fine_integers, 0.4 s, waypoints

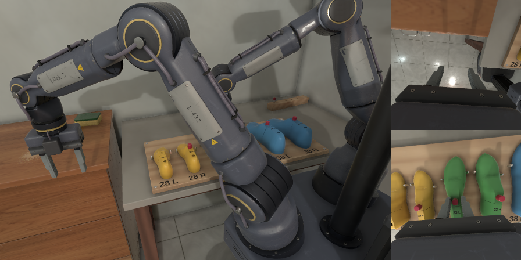R 390 98 91, 20 -4 -98, -17 -99 0, 25. L 376 560 130, 0 0 -100, -18 -98 0, 60. Base. Camera -195 458 499, 79 -38 -49, -45 -89 -3
39023,9768,9084,30911,-2632,3239,2510,37603,56028,12998,31252,-2816,-60,5976,0,0,0

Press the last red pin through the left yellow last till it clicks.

39022,9795,10193,30922,-2627,3221,2510,37615,56067,12939,31250,-2818,-60,5976,7,-10,4
